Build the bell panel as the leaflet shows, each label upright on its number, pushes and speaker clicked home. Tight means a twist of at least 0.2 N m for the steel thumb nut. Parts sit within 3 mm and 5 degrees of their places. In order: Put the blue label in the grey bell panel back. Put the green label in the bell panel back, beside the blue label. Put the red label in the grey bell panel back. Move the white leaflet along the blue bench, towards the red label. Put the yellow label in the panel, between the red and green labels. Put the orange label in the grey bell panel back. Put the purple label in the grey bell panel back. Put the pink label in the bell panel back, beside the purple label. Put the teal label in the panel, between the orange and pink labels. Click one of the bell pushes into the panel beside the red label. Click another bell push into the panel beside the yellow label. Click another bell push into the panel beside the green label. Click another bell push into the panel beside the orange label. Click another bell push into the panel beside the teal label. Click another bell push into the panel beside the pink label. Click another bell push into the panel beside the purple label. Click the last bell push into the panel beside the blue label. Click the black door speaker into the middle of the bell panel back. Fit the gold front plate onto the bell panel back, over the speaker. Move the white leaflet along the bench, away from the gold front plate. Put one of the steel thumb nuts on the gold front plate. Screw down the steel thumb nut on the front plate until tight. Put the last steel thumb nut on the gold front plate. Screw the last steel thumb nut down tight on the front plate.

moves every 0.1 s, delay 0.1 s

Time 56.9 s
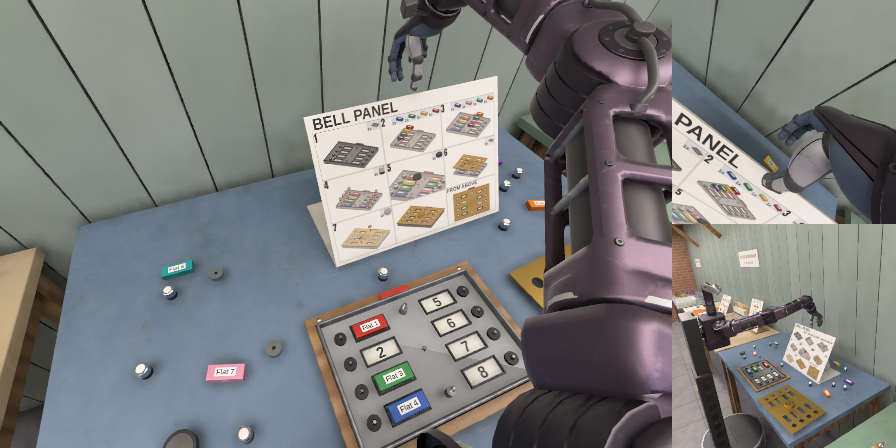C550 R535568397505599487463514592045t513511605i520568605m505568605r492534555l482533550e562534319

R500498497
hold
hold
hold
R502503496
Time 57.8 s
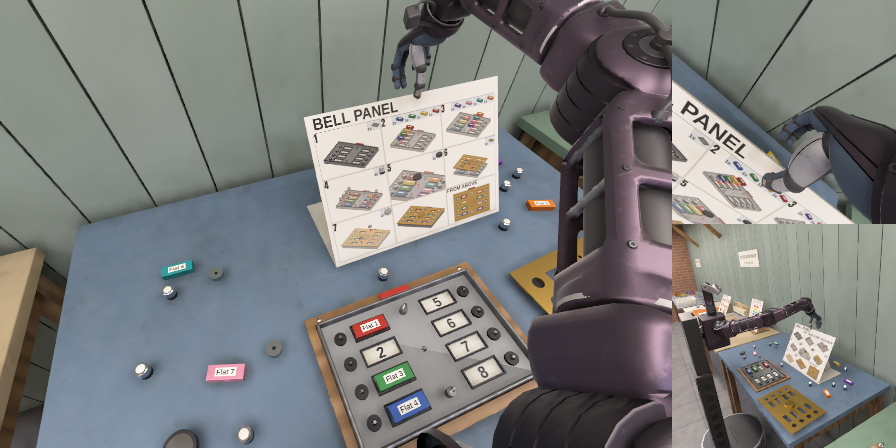C550 R537572394506599487464514592045t513511605i520568605m505568605r492534555l482533550e566535317

R503519488t500505500i500495500m500495500
R502513491t500505500i500495500m500495500
Rt500504500i500495500m500495500
Rt500505500i500495500m500495500
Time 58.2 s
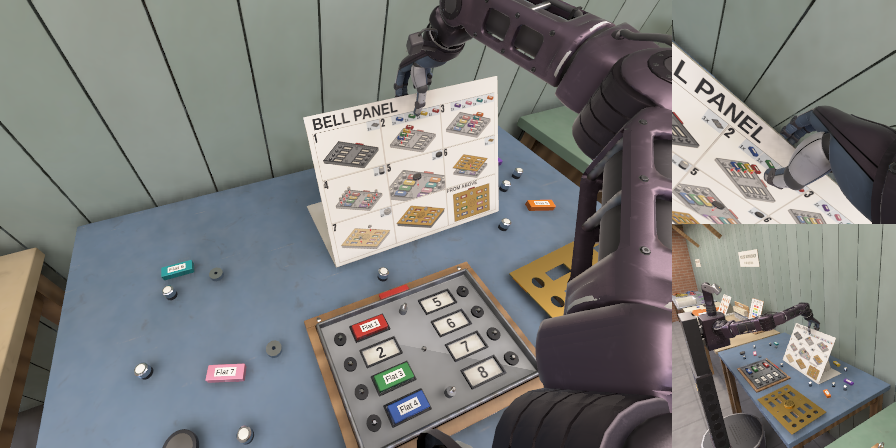C550 R538578391505599487463514592032t513517605i520561605m505561605r492534555l482533550e573539315

Rt500505500i500495500m500495500
Rt500505500i500495500m500495500
Rt500505500i500495500m500495500
Rt500505500i500495500m500495500
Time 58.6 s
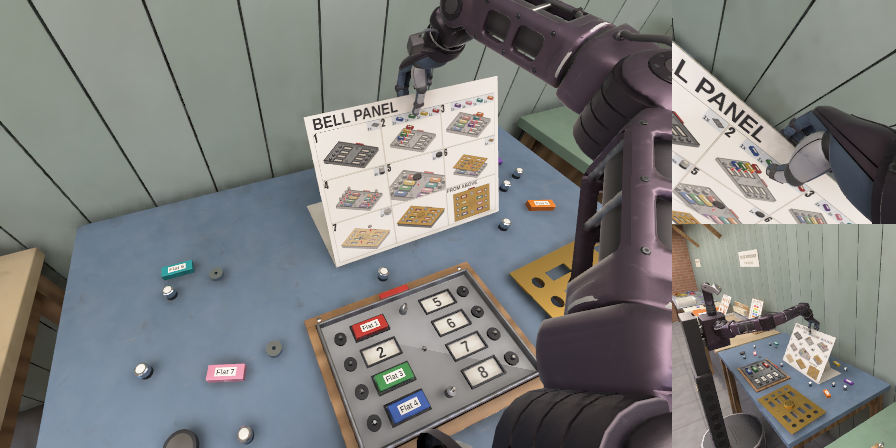C550 R538578391505599487463514592020t513522605i520555605m505555605r492534555l482533550e573539315

Rt500506500i500495500m500495500
Rt500505500i500495500m500495500
Rt500506500i500495500m500494500
Rt500506500i500495500m500494500
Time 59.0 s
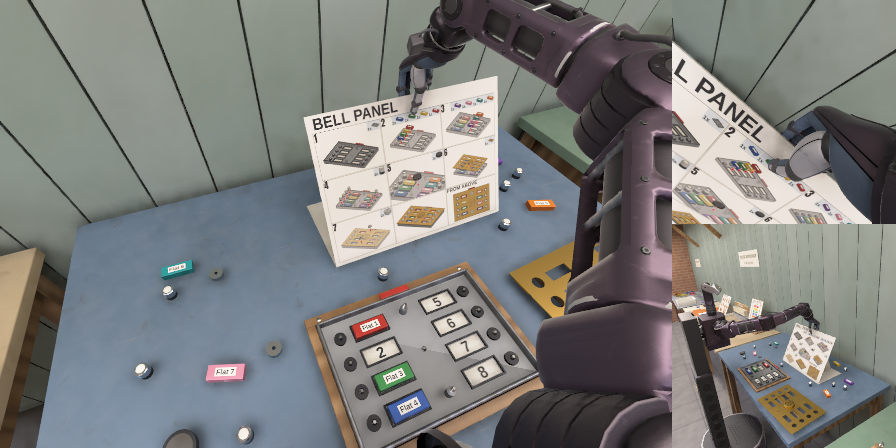C550 R538578391505599487463514592008t513528605i520549605m505549606r492534555l482533550e573539315

Rt500506500i500494500m500494500
Rt500506500i500495500m500499500
Rt500509497i499496498m500496498
R500498496t502518492i497491495m499493495r500500498l501500498
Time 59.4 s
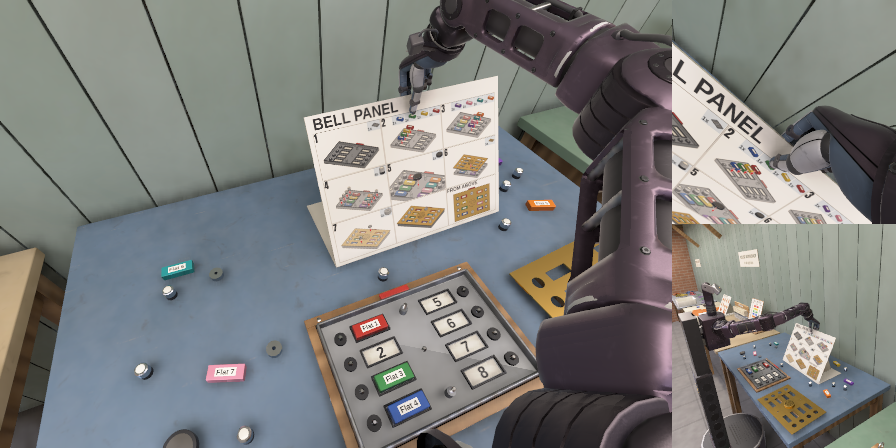C550 R538578391505599487463514592002t513531606i521547607m505545606r492534555l482533550e573539315

R505492484t503524488i496488494m499490494
R511484470t503522489i497490495r500500498
R516478458t503522490i497488495m499488494r500500498l500500498e538493473
R517476455r500500498
